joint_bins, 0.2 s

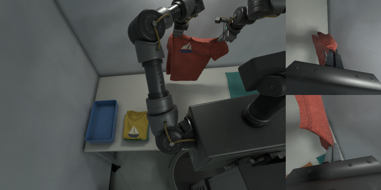R joints 128 25 -106 106 -70 7 -82, 583 -150 453, 45 11 -88, 86 -30 41, 2. L joints 136 6 -117 83 -69 21 56, 626 95 513, 46 3 -89, 84 -35 42, 4. Torso joints 799. Base. Camera -120 300 1074, 56 4 -83, -13 -98 -14

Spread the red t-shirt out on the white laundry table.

144 110 111 106 126 156 107 0 124 134 129 123 126 137 136 12 128 128 128 128
